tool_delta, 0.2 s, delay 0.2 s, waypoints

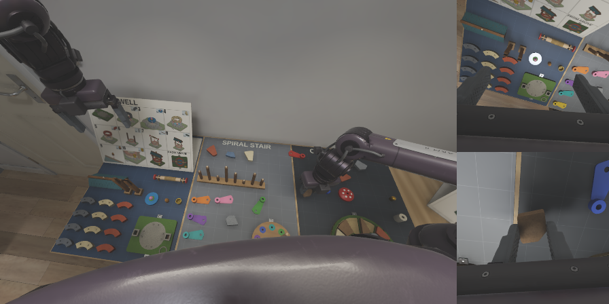R 305 640 254, 0 100 0, 100 0 8, 36. L -338 357 328, 0 100 0, 99 0 14, 110. Base. Head -8 56. Camera 703, 0 83 56, 100 0 0

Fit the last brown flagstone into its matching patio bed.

R416550500501500582491 L500500500500500500500 B500500500 E500500
